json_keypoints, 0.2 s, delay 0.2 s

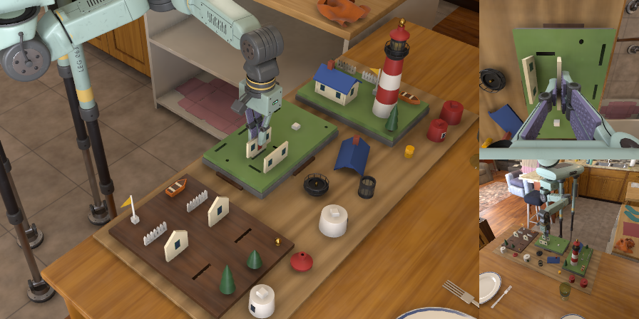R 582 438 94, 0 0 -100, -93 -38 0, 5. Base. Camera 1515 -68 996, -66 32 -68, 44 90 0
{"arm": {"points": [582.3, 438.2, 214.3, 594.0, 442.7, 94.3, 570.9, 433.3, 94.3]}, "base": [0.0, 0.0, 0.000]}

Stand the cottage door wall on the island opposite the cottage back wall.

{"arm": {"points": [582.0, 438.1, 211.4, 591.5, 441.7, 91.4, 572.9, 434.2, 91.4]}}
